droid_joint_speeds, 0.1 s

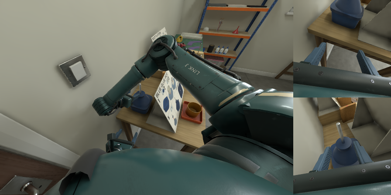R joints 97 4 -126 94 -120 110 -31, 500 -153 1038, 49 -77 -41, -84 -54 0, 56. L joints 1 22 -59 119 -18 -45 34, 347 -50 918, 68 -56 -47, -63 -77 1, 78. Torso joints 498. Base. Head -27 46. Camera 101 -36 1427, 62 -32 -72, -45 -89 0

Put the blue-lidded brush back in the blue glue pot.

[0.06, -0.09, -0.06, -0.01, 0.12, -0.05, 0.05, 0.49, 0.00, 0.00, 0.00, 0.00, 0.00, 0.00, 0.00, 0.29, 0.000, 0.000, 0.000, 0.00, 0.00, 0.00]
